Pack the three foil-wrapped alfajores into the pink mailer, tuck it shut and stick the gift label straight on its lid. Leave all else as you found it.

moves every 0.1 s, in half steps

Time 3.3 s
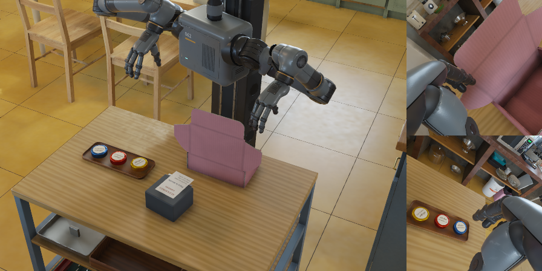C537 R450745673500600500429500429096t517487622i529606624m506607625r482607621e405718752 L554759615500600500570500572096t517513622i529394623m506393625r482393621e615771681

hold
R500494500 L500494500
R500482500e500482500 L500482500e500482500
R500466500e500466500 L500466500e499466502
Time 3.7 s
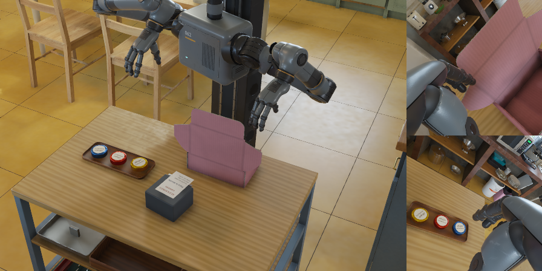C537 R450742673500600500429500429096t517487622i529606624m506607625r482607621e405716752 L554756615500600500570500571096t517513622i529394623m506393625r482393621e615770680

R500454500e500456500 L499454502e500456500
R501448503e502454501 L501446503e498452495
R501450503e502454501 L500450500e500454496
R500460500e500460500 L500460500e500460500
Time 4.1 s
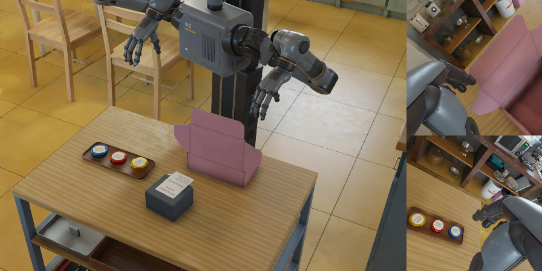C537 R450731673500600500429500429096t517487622i529606624m506607625r482607621e405706752 L554745615500600500570500571096t517513622i529394623m506393625r482393621e615760679

R498462499e500462500 L500464500e499462502
R500466500e500462500 L500466500e501462503
R500476500e497468501 L500474500e501468507
R500490500
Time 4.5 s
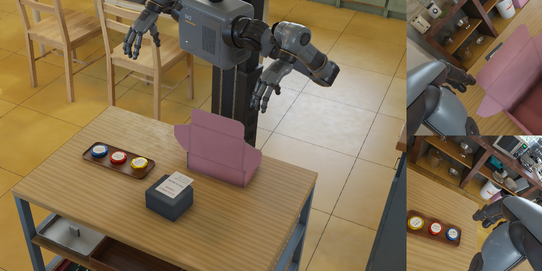C537 R450725673500600500429500429096t517487622i529606623m506607625r482607621e405698752 L554738615500600500570500571096t517513622i529394623m506393625r482393621e615752680

R500498500
hold
hold
hold
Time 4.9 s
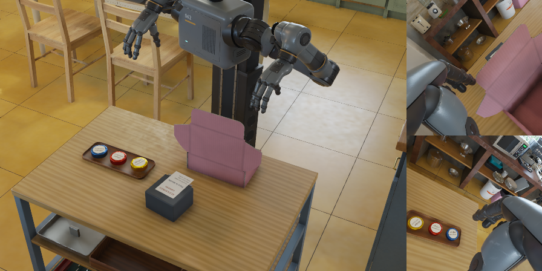C537 R450725673500600500429500429096t517487622i529606623m506607625r482607621e405698752 L554739615500600500570500571096t517513622i529394623m506393625r482393621e615751681

B500500502
B498500510
B496500523
L503500502 B493500539
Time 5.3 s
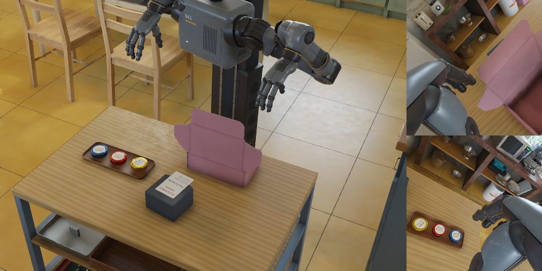C537 R454725671500600500432500426096t517487622i529606623m506607625r482607621e406698749 L561738618501600500567500574096t517513622i529394623m506393625r482393621e618751684

B491500552
R507498499 L508500502 B489499562
B488499568
B487499572
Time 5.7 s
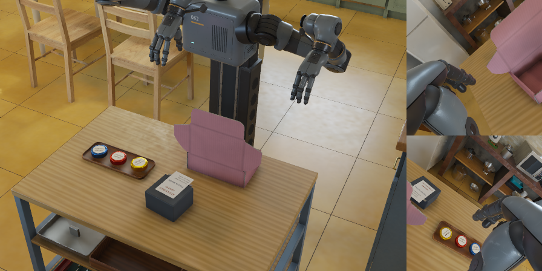C537 R473725664500600500445500416096t517487622i529606623m506607625r482607621e412698732 L587739629500600500554500584096t517513622i529394623m506393625r482393621e632752706

B487499571
R499500502 B487499570
B488499564
B490499556
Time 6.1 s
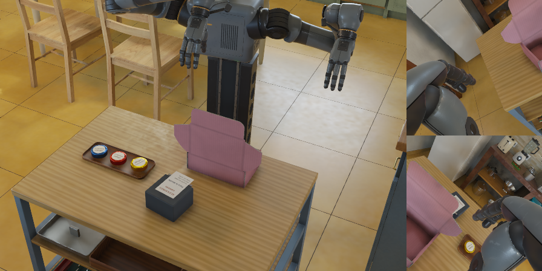C537 R497725660500600500464500407096t517487622i529606623m506607625r482607621e423698713 L616739650500600500535500594096t517513622i529394623m506393625r482393621e644752734

R497500501 B492499545
B494500531
L495498497 B497500517
R494500499 L493498496
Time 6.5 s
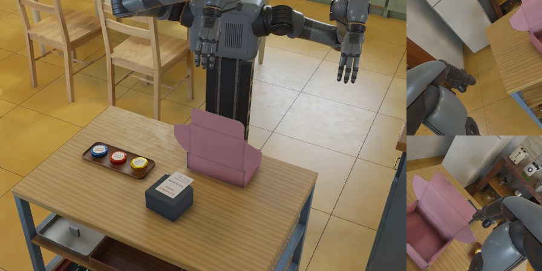C537 R509725660500600500474499403096t517487622i529606623m506607625r482607621e430698705 L628738663500600500524500597096t517513622i529394623m506393625r482393621e647752749

L496500495
hold
hold
hold
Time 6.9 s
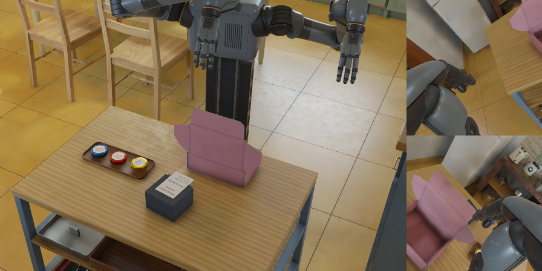C537 R508725660500600500474500403096t517487622i529606623m506607625r482607621e430698705 L627739662500600500525500597096t517513622i529394623m506393625r482393621e647751749

R435502482509484475500t500502501i500498501m500498500r500498500 L477512467495504504500t500498501i500502501m500502500r500502500
R373502461516468447500t500507502i499493501m500492500r501492500 L453524428490506506500t500493502i499507501m500508500r501508500
R360492459507472422500t500511501i499489501m500488500r501488500 L436526414490506506500t500489501i499511501m500512500r501512500
R389474468495484406500t500508501i499494500m500489500r501490500 L434524417488506505500t500490501i499512500m500512500r501512500
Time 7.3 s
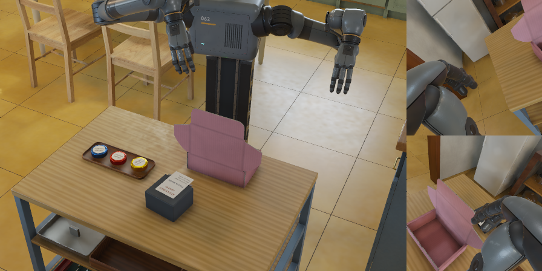C537 R487723653542590509496512401084t517496624i528596625m506597625r483597621e409713723 L617743647497600495529506596084t517504624i528404625m506403625r483403621e648750744

R434442475488502397500t500505500i500496500m500495500r500495500 L448528421487508507500t500488500i499512500m500512500r501512500
R470412476492516395500m500499500r500498500 L458532419488508509500t500488500i499510500m500511500r501511500e505480462
R474396472499522394500t500510501i500493501m500498500r500499500 L457534417488506509500t500492500i500504500m500502500r501506500e504476459
R458392465506526394500t500501500i500499500m500499500 L449534415486506508500t500499500i500501500m500501500r500501500e502478455
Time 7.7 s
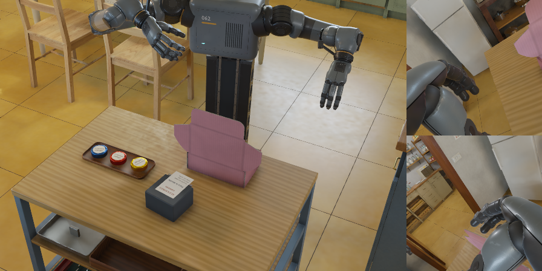C537 R481705648590544500495511401077t517500624i528593625m506594625r483594621e402731738 L609749631491599488533514593062t517492624i527414625m506413625r484414621e650745734

R433398460515528394500t500507500i500496500m500497500 L440530414486506508500t499500500i500501500m500501500r500501500e499476452
R418402459521526393500t500497499i500501499m500499500 L439528416487508507500t500488500i499508500m500505500
R407414457525524393500m500501500 L445528417487508507500t500499500i500502500m500501500
R400430454527520394500i500502500m500501500 L450530417486506508500t500495500i500503500m500503500r500501500
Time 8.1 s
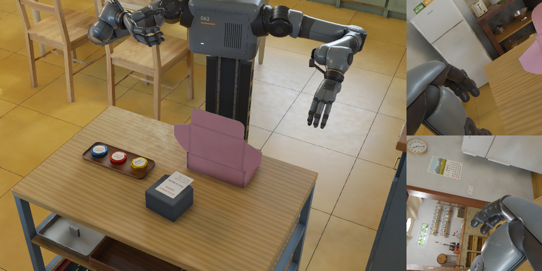C537 R462680637590461479494535407074t517502623i528592624m506593625r483593621e403743739 L595756609485597479538525589054t517488624i527418625m506415625r484415621e649738722

R389452449531518396500 L451530415485506510500t500504500i500497500m500501500
R379472446533516395500 L449530415486506508500m500501500
R374498446533514395500 L447528414486506508500
R374524446535512396500 L445528414486506508500
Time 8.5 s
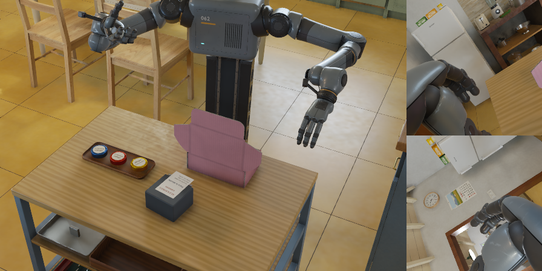C537 R434675624537418456521554418076t517501623i528593625m506593625r483593621e404748740 L584763590479594472540535585057t517490624i527416625m506416625r484416621e644737706

R382550446538512395500 L445530414486508508500
R391570449537510397500 L445530414486508508500
R404592451537510397500 L445530414486506508500
R416608453538510400500 L445528417487506507500
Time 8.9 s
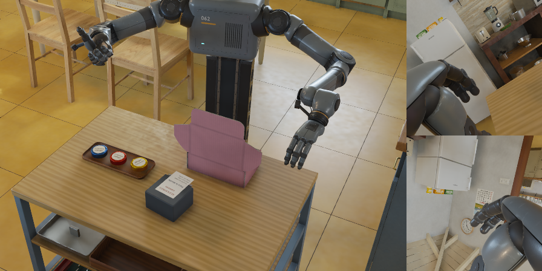C537 R410691612472431433555546430076t517501623i528593625m506593625r483593621e403746742 L572769571472590466543544579058t517490624i527416625m506416625r484416621e632749690

R435624461538508402500 L463518447491504504500
R454634468537508404500 L486506481
R478638478537512409500
R499638486540512412500
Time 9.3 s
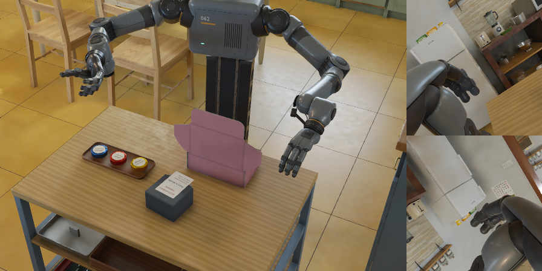C537 R400722605437486424574518435076t517501623i528593625m506593625r483593621e402742743 L569771566470588463543547577058t517490624i527416625m506416625r484416621e626752685

R515642490540512415500e501490487
R528640495541512418500e504500484 L498500499
R542638503542514420500
R551628510543514423500
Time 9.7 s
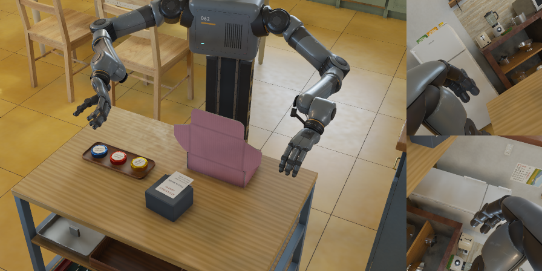C537 R407755605440549436571494429076t517501623i528593625m506593625r483593621e403742740 L569771566470588463543547577058t517490624i527416625m506416625r484416621e626752685

R569620520545514427500
R583608528547516432500
R594602536549518436500
R598594543552518440500
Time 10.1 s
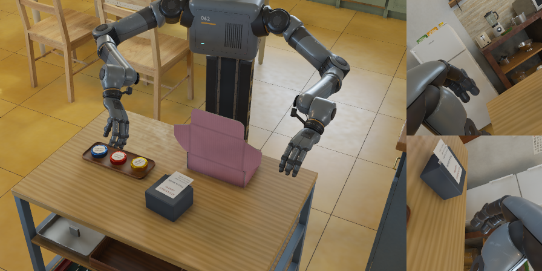C537 R427781613471590468556489418076t517501623i528593625m506593625r483593621e405745735 L569771566470588463543547577058t517490624i527416625m506416625r484416621e626752685

R602584547553516442500
R601574549552516447500
R566546534536510465500
R523514513
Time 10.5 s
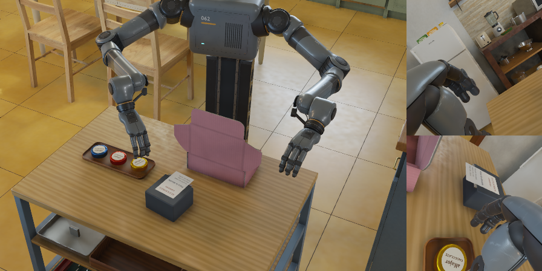C537 R445794622500600500546500411076t517501623i528593625m506593625r483593621e409750730 L569771566470588463543547577058t517490624i527416625m506416625r484416621e626752685

hold
R497498501500500500500
hold
hold
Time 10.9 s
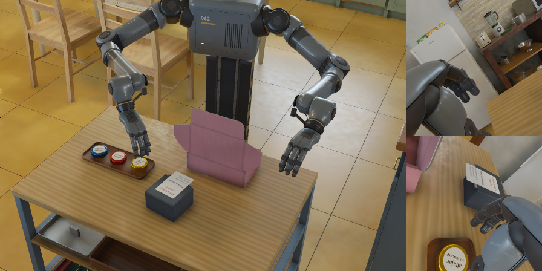C537 R445794622500600500546500411076t517501623i528593625m506593625r483593621e409750730 L569771566470588463543547577058t517490624i527416625m506416625r484416621e626752685

R499500497
hold
R498500499
hold
hold
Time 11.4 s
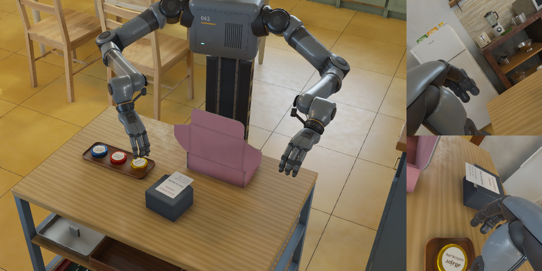C537 R444794622500600500546500411076t517501623i528593625m506593625r483593621e409750730 L569771566470588463543547577058t517490624i527416625m506416625r484416621e626752685

R497532501500492500500
R496562500500484500500
R496566500500488500500
R496552500498494499500
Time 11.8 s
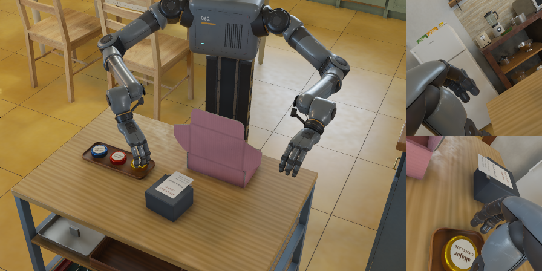C537 R444806622500600500553500415076t517501623i528593625m506593625r483593621e411754729 L569771566470588463543547577058t517490624i527416625m506416625r484416621e626752685

R499544502
R502538501
R500522500
hold
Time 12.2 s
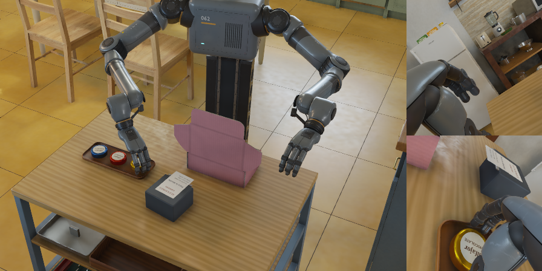C537 R444812622500600499554499416076t517501623i528593625m506593625r483593621e413757729 L569771566470588463543547577058t517490624i527416625m506416625r484416621e626752685

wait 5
R501500503
hold
hold
hold
Rt500507500i500495500m500494500r500495500
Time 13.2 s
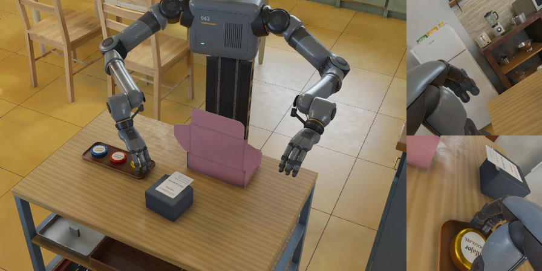C537 R444812622500600499554499416076t517501623i528593625m506593625r483593621e412757730 L569771566470588463543547577058t517490624i527416625m506416625r484416621e626752685

Rt500513500i499489500m500489500r501489500
Rt500513500i499488500m500488500r501488500
Rt500505500i499489500m500494500r501490500
Rt500499500i500495500m500499500r500495500
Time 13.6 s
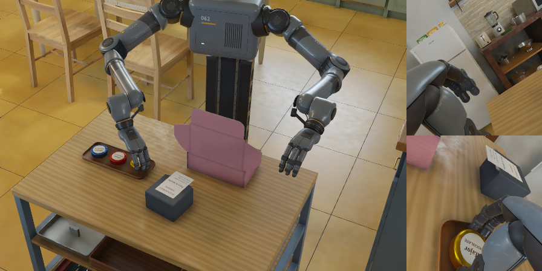C537 R444812622500600499554499416055t517511623i527582625m506583625r484582621e412757730 L569771566470588463543547577058t517490624i527416625m506416625r484416621e626752685

Rt500502500i500500499r500496500
Rt500508500i500499500m500498500
Rt501513499i500497499m500497499
R500482500t501511499i500496500e493486496
R500450500t501511499i500493500m500495499r500498500
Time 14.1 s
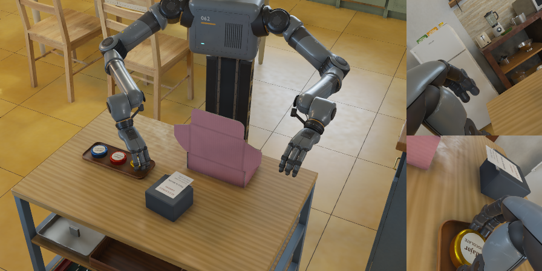C537 R444811622500600500554500416052t517513623i527582624m506583624r485577621e412756729 L569771566470588463543547577058t517490624i527416625m506416625r484416621e626752685

R507428508m500494499
R523426524497502498500
R539442545493504496500
R557462566490506494500
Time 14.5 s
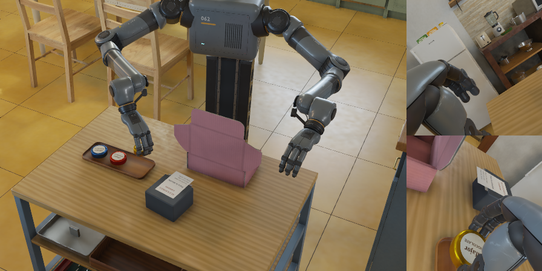C537 R448796627501600497552496415051t517514623i527581625m506582624r485575621e407751735 L569771566470588463543547577058t517490624i527416625m506416625r484416621e626752685

R567474576488506493500
R571478578488506493500
R572478577489508491500
R576480574489508491500
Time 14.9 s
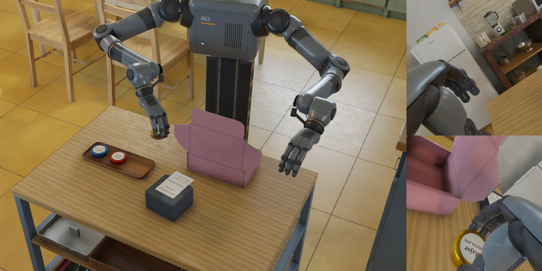C537 R463791644506599487547485413051t517513623i527581625m506582624r485575621e403752749 L569771566470588463543547577058t517490624i527416625m506416625r484416621e626752685

R581482564490506494500
R590482548491506495500
R595486523497508496500
R600492494503510499500
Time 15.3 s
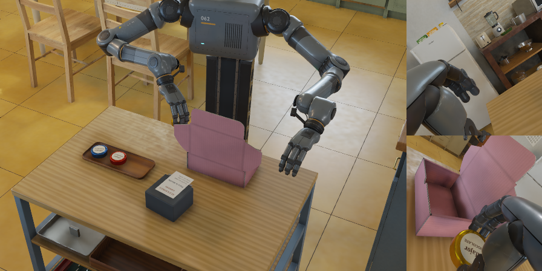C537 R480788654509598480542478412051t517513623i527581625m506582624r485575621e407762751 L569771566470588463543547577058t517490624i527416625m506416625r484416621e626752685

R598496468506508501500
R591500448510506503500
R587502438511506504500
R583504434511506504500
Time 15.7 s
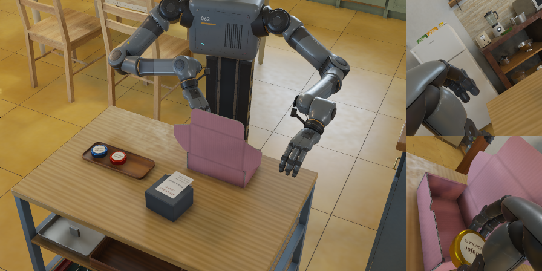C537 R503787645506599487536485408051t517513623i527581625m506582624r485575621e422769727 L569771566470588463543547577058t517490624i527416625m506416625r484416621e626752685

R579504432511506504500
R580506430511506504500
R581506428511506504500
R579504427511506504500
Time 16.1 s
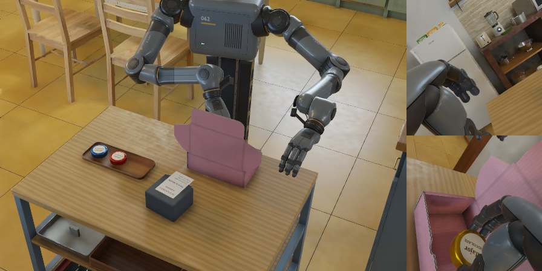C537 R522789630502600496532496405051t517513623i527581625m506582624r485575621e442766707 L569771566470588463543547577058t517490624i527416625m506416625r484416621e626752685

R560504446507504504500
R527502476
R503500495
hold
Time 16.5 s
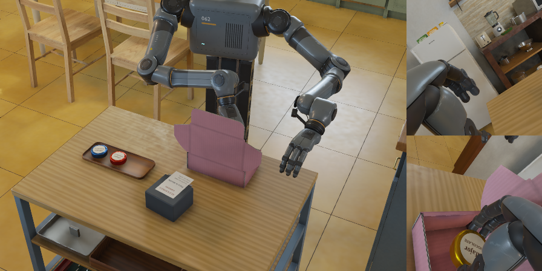C537 R530789623499600500530500405051t517513623i527581625m506582624r485575621e452763701 L569771566470588463543547577058t517490624i527416625m506416625r484416621e626752685

hold
hold
hold
R501500498
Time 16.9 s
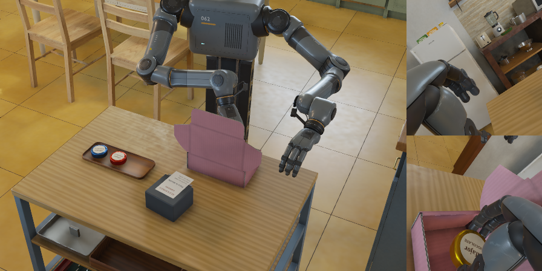C537 R530789623500600499530499405051t517513623i527581625m506582624r485575621e452763701 L569771566470588463543547577058t517490624i527416625m506416625r484416621e626752685

hold
hold
hold
hold
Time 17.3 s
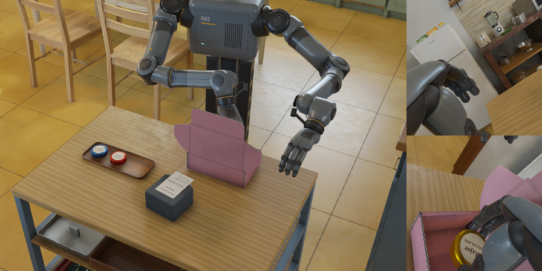C537 R530789623500600499530499405051t517513623i527581625m506582624r485575621e452763701 L569771566470588463543547577058t517490624i527416625m506416625r484416621e626752685

R501538498e500506504
R502576497
R501588498
R502580501
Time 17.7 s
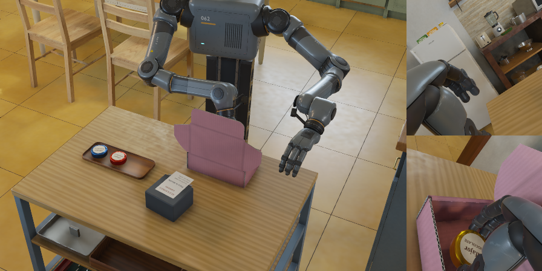C537 R530802622500600499530500405051t517513623i527581625m506582624r485575621e452767703 L569771566470588463543547577058t517490624i527416625m506416625r484416621e626752685

R499564502
R499544502
R502524501
R502508501
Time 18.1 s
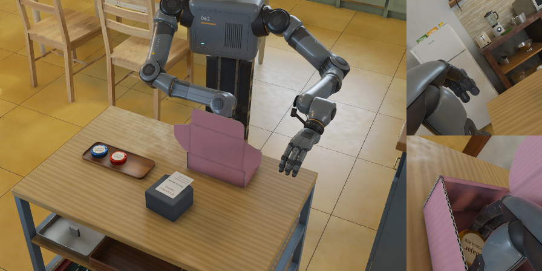C537 R530813622500600499531499405051t517513623i527581625m506582624r485575621e454770706 L569771566470588463543547577058t517490624i527416625m506416625r484416621e626752685

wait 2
Rt501508500i500495500m500497500
Rt500503500i500498500m500499500
Rt500499500i500501500m500501500r500501500
Rt500499500i500501500m500501500r500502500
Rt500498500i500502500m500502500r500503500
Rt500498500i500502500m500502500r500503500
Rt500493500i501506500m500506500r499507500
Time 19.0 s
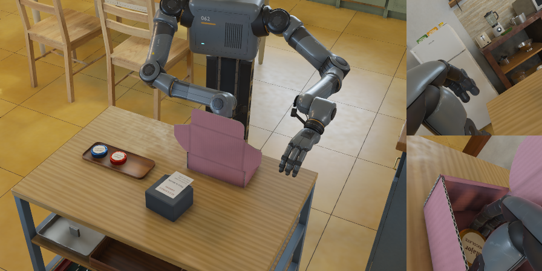C537 R530813623500600499530499405057t517510624i527584625m506585625r485579621e453770706 L569771566470588463543547577058t517490624i527416625m506416625r484416621e626752685

Rt500492500i501507500m500507500r499512500
Rt500494500m500504500
Ri500502500
R500492500
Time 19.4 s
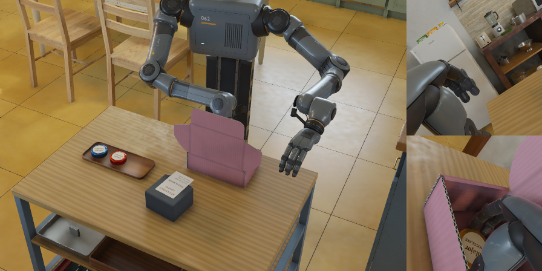C537 R530813623500600499530499405070t516504624i528590625m506590625r484589621e453770706 L569771566470588463543547577058t517490624i527416625m506416625r484416621e626752685

R500454500
R498412499e488468480
R496394503
R487400511497500498500
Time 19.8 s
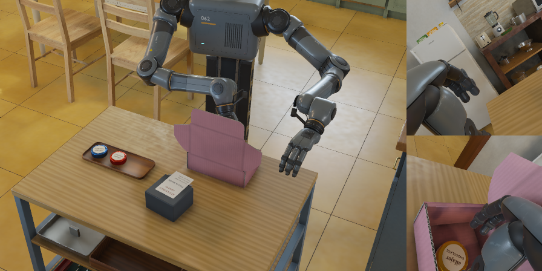C537 R530794623500600499530499405070t516503624i528590625m506590625r484590621e452765702 L569771566470588463543547577058t517490624i527416625m506416625r484416621e626752685

R461430533487496495500
R433464554477494492500
R418490569472492489500
R414502573470492488500
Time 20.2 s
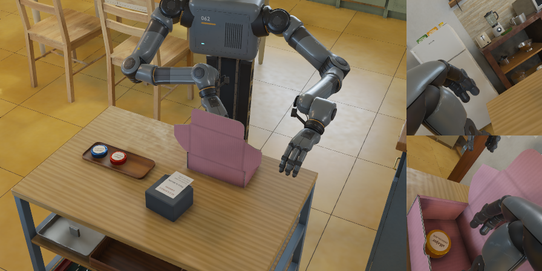C537 R515787634508598481534479408070t516503624i527590625m506590625r484590621e435769714 L569771566470588463543547577058t517490624i527416625m506416625r484416621e626752685

R413506571472492489500e404522627
R413508566474492490500e413506637
R410510555480492491500e424488632
R404510545485492494500e433466621
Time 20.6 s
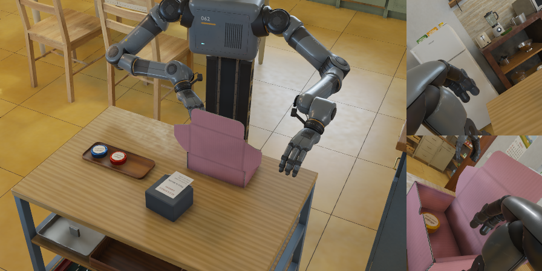C537 R495788646516592464537460416070t516503624i528590625m506590625r484590621e416771742 L569771566470588463543547577058t517490624i527416625m506416625r484416621e626752685

R398512528490492497500e439442597
R396512513497492501500
R397514496507492504500
R398514482514494508500
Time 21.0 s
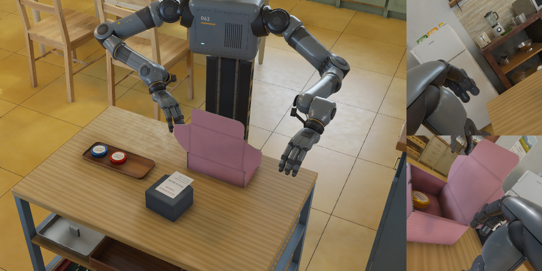C537 R473791647517592465542461418070t516503624i528590625m506590625r484590621e403755758 L569771566470588463543547577058t517490624i527416625m506416625r484416621e626752685

R397510470517494510500
R399510464521494512500
R400508462524496511500
R400508462524496511500
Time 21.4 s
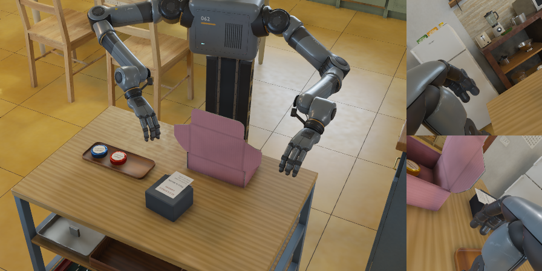C537 R450793639510597480548477415070t516503624i528590625m506590625r484590621e399734751 L569771566470588463543547577058t517490624i527416625m506416625r484416621e626752685

R401508463521494512500
R404508463521494512500
R402508462523494513500
R412508465522494510500
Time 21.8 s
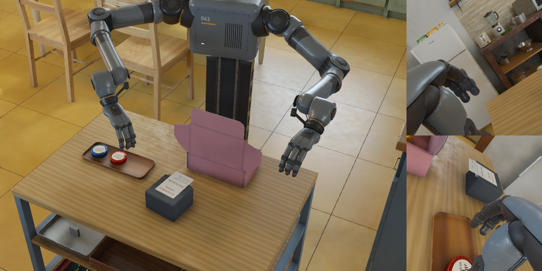C537 R428795631502600496553496415070t516503624i527590625m506590625r484590621e400731741 L569771566470588463543547577058t517490624i527416625m506416625r484416621e626752685

R448504478512496507500
R483500493
hold
hold
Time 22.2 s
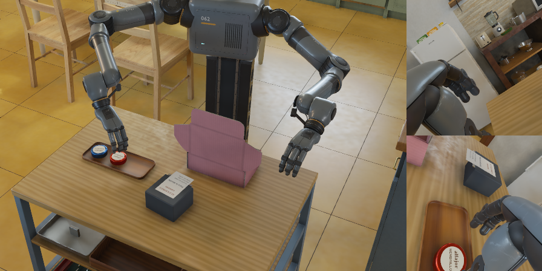C537 R424795630500600500554500416070t516503624i527590625m506590625r484590621e402732737 L569771566470588463543547577058t517490624i527416625m506416625r484416621e626752685

hold
R500502500
hold
R501502503
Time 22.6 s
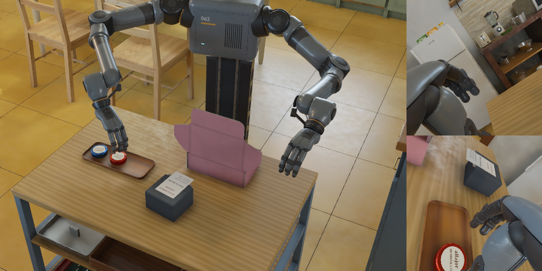C537 R424795630500600500554500416070t516503624i527590625m506590625r484590621e402732737 L569771566470588463543547577058t517490624i527416625m506416625r484416621e626752685

hold
R499500502
hold
hold
R499530502t500497500i500503500m500503500r500503500
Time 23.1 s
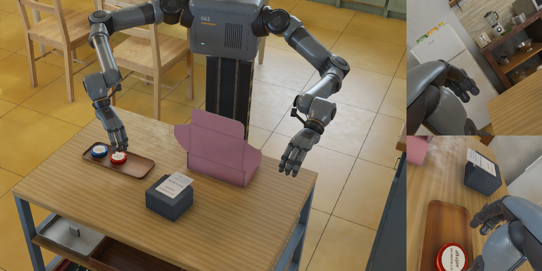C537 R424795630500600500554500416070t516503624i527590625m506590625r484590621e402732737 L569771566470588463543547577058t517490624i527416625m506416625r484416621e626752685

R499558502
R499562502
R498548499
R501544503
